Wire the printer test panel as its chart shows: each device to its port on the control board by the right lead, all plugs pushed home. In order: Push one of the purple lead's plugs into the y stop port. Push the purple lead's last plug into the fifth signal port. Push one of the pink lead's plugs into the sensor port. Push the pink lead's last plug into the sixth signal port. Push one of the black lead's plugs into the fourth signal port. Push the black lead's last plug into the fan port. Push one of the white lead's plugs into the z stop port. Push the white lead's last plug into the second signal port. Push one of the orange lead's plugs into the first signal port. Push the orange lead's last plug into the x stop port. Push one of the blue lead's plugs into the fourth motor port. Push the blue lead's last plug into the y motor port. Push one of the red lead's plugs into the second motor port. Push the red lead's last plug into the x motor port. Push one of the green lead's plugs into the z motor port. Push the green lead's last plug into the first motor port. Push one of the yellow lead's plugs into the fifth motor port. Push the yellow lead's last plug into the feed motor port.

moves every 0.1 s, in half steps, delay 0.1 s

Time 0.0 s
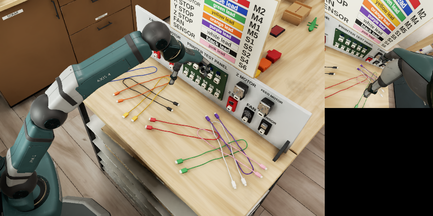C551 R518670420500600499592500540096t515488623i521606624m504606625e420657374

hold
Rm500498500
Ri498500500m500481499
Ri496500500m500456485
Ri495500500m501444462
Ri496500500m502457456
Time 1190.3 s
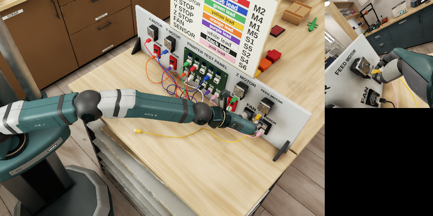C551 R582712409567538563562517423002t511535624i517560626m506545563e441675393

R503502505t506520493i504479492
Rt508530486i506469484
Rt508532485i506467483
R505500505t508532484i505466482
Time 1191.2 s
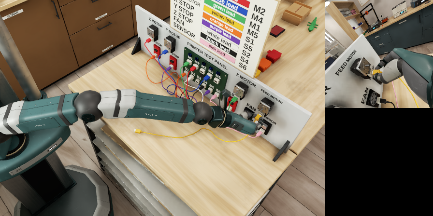C551 R583712409567538563562517423001t510536623i516559626m506545563e441676393

R502502510512504508500
R504504509
R506506509
R508504508495496497500
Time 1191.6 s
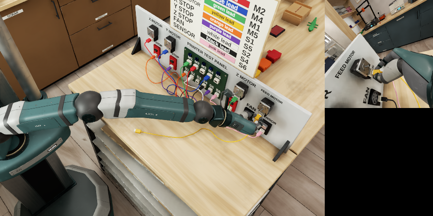C551 R583712409567538564560523423001t509536623i516559626m506545563e441677393

R508502508490494494500
R506500511490494492500
R505500515
R506500517500498500500
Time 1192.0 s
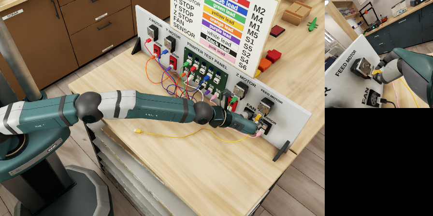C551 R583712409567538563562519423001t509536623i516559626m506545563e441677393

R506502517505500505500
R506506517510504506500t511532485
R507506515512504508500t510531486
hold
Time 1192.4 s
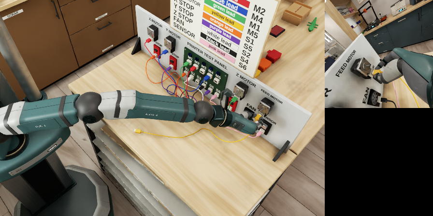C551 R583712409567539564561520423000t508537623i516559626m506545563e442678394

R509504514
R507504515497498497500
R505504515495496495500
R505504513
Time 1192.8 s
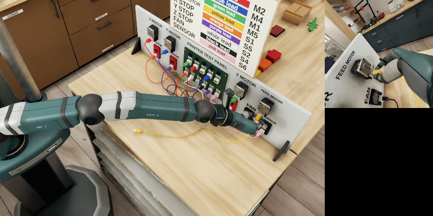C551 R583712409567538564559525423000t507537622i516559626m506545563e442680394

R505504513498498498500
hold
hold
R503502512t511527489i505470485
R502502510t510524491i504473488
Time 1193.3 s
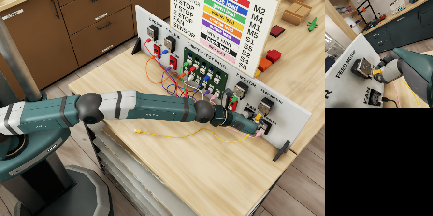C551 R583712409567538564560522423000t507537622i516559626m506545563e442679394

R502502508t510521492i504475489
R501500506498500500500t509520493i503476490
R501498506498500502500t509519493i503477490
R501496506t508518494i503478491
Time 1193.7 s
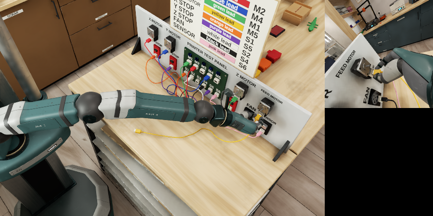C551 R583712409567538564560522423000t508537623i517560626m506545563e442678394

hold
R501498506500500500500t508517494i502479491
Rt507516495
Rt507511496i495485493
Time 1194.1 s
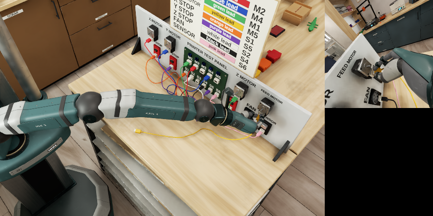C551 R583711409566539564560523423000t509541622i524554625m506545563e442678394

hold
hold
Rt507509497
Ri502488495
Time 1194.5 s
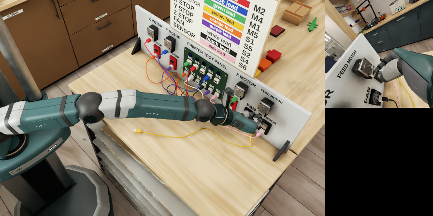C551 R583712410566539564560523423000t511544621i517551623m506545563e442678394

Rt504496503i500502502m500499511
Rt504497503
Ri500500502
Rt502502501i500497500
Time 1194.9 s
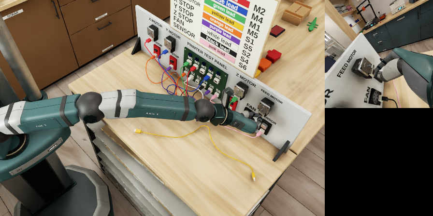C551 R583712410566539564560523423000t513541623i517553625m506543571e442678394

Rt501501500i500497499
Rt502510497i502490496m500500498
Rt502513495i502487495m500500497
Rt501504499i501496499m500500497
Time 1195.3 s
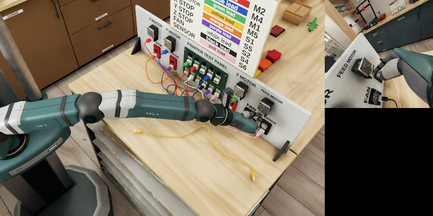C551 R583712410566539564560523423000t515541624i517552625m506544574e442678394

Ri500496499m500500497
R495498497i501497499m500500497
R485496489m500500497
R483496487
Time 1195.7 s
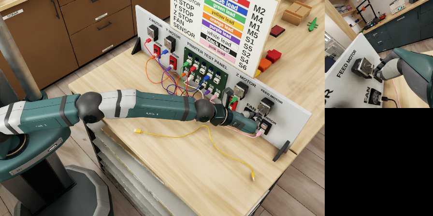C551 R583712410566539564560523423000t514541624i517552626m506544570e441677394

Rt501503499
hold
R500502500
R498500500500500500500
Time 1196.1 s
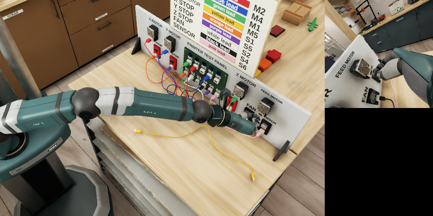C551 R581711408567539563559523423000t515541624i517552626m506544568e440672393

hold
hold
hold
B506500500
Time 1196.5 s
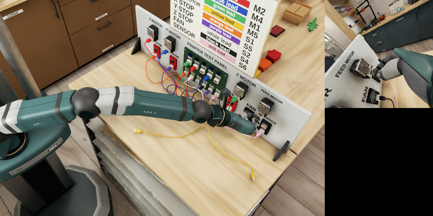C551 R581711408567539563559523423000t515540624i517552626m506544568e440672393

Ri500497499 B518500500
B531500500
B542500500
B552500500
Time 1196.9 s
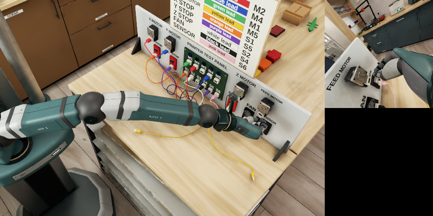C551 R585711403567539563559523423000t515540624i517552625m506544568e445672388

B559500500
B564500500
B566500500
Rt501502498i501498499 B565500500
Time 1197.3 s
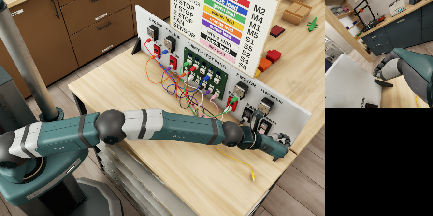C551 R605711384567539563559523423000t515540624i517552625m506544568e461672371

B562500500
B556500500
B547500500
R498498500 B537500500
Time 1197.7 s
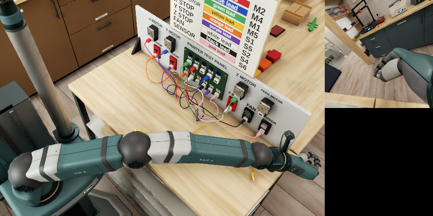C551 R620711367567539563560523423000t515540623i517552625m506544568e479672353

Rt500503500 B525500500
Rt500499501i499501501m500500507 B512500500
Rt500500501
Rt500501500
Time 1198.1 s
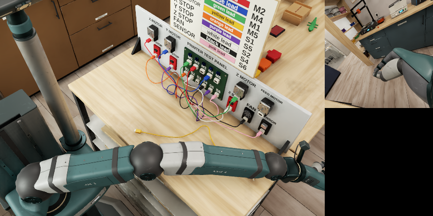C551 R628711359567539563559523423000t515540624i517553626m506544571e487672344

Rt500502500i500498499
Rt501509496i502488495m500500499
Rt503522490i505475488m500500497
Rt505529484i507469482
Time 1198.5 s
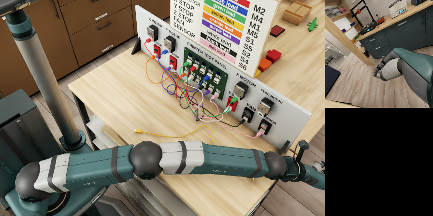C551 R628711359567539563559523423000t515541624i517551625m506544574e487672344

Rt503521490i505477489m500500497
Rt503512494i503485493m500500497
Rt503503498i502494498m500500497
Rt502498500i501500500m500500497
R494500501498498500500t501498500i501502501
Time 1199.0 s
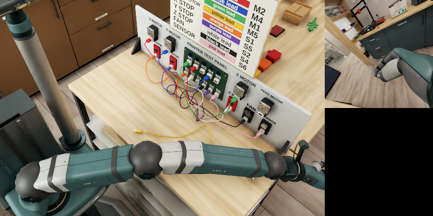C551 R628711359567539563559523423000t513540623i517549625m506544570e487672344

R479502507494496501500t501493501i500508502m500500501
R458502515486492503500t501486501i499516502m500499505
R432504525478486503500t500485501i497521501m500500506
R409508534470480504500t500489500i498514499
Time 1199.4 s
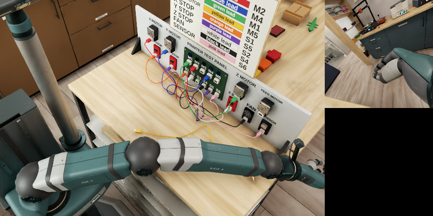C551 R624712361564543563562520424002t515534623i518557627m506544570e485665345

R392512542464474506500t500495500
R383514548461470508500t500499500i499501499
R378516551461468508500i499500500
R378516553460466507500t500501500
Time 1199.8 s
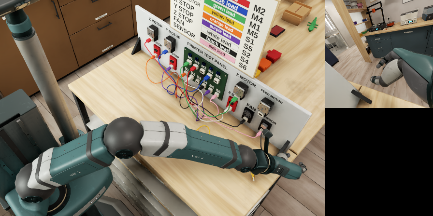C551 R602715368552560561574504433019t515523624i516570626m506544574e473646347

R379516555460464505500
R379514557460462505500
R380512559460460505500
R378508559460458505500
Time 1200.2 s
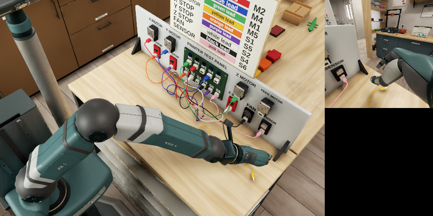C551 R576719377537577552588489454018t515524624i515570626m507544574e459632349

R378506559460458505500t500501501
R378504559462456502500
R376502562462452502500
R376504562461450500500
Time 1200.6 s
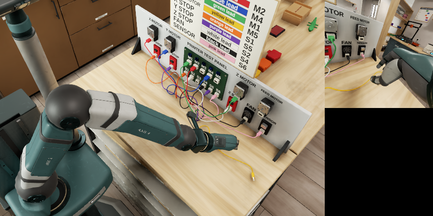C551 R550721387523590536597481486018t515525624i515570626m507544574e445623351

R376510562463448498500
R376518562465448497500
R376522562465444497500
R376526562464442495500
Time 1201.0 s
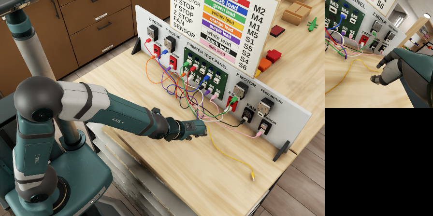C551 R524723397516597517594480527017t515525625i515570626m507544574e431617352

R374530562466440493500
R374532562468438493500
R374534562469436490500
R380534561471436490500
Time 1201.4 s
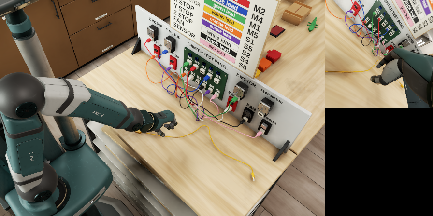C551 R498729407518598500572487568017t515525625i515570626m507544574e422615352

R391532554476440491500
R408526547480450492500
R434518535487464495500
R456512524493476497500
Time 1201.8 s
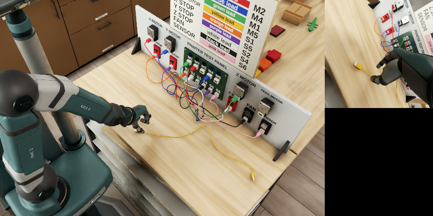C551 R477736416529595491538497593017t515525625i515570626m507544574e418615354

R479506515498488498500
hold
R497500505
hold
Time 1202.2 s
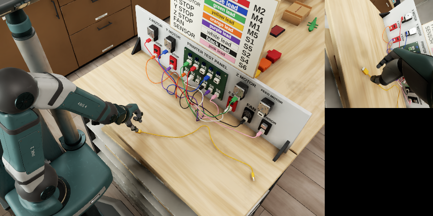C551 R472737419532594491528500596017t515525625i515570626m507544574e418615355

hold
hold
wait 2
R498512500
R498526498498498498500
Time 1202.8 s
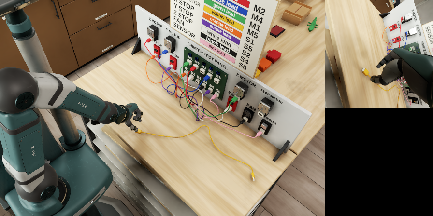C551 R472737419532595491528500596017t515525625i515570626m507544574e418615355

R498534498
R498534498500498498500
R498528500500498498500
R498524500
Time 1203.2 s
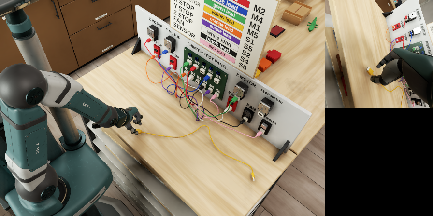C551 R471743419532594491526500596017t515525625i515570626m507544574e422617360

R500522500
R500518500
R500512500
hold
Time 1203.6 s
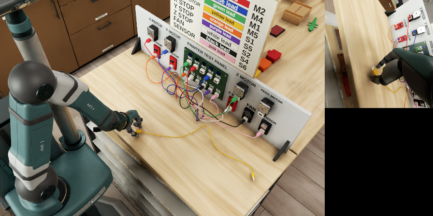C551 R471748419533594491526500597017t515525625i515570626m507544574e425618364

R500506498t501506500i501494500
hold
Ri501493500
Rt501506499i501491499
